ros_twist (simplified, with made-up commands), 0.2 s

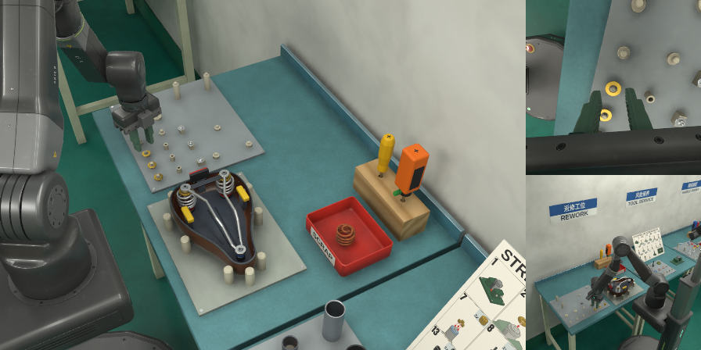R 342 343 47, 0 0 -100, 94 35 0, 29. Base. Camera 145 -737 1002, 31 63 -72, 89 -45 -1

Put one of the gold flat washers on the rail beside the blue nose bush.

twist: {linear: {x: 0.005, y: -0.020, z: -0.056}, angular: {x: 0.00, y: 0.00, z: 0.00}}
gripper: {position: 0.029}
cmd_vel: {linear: {x: 0.000, y: 0.000}, angular: {z: 0.00}}
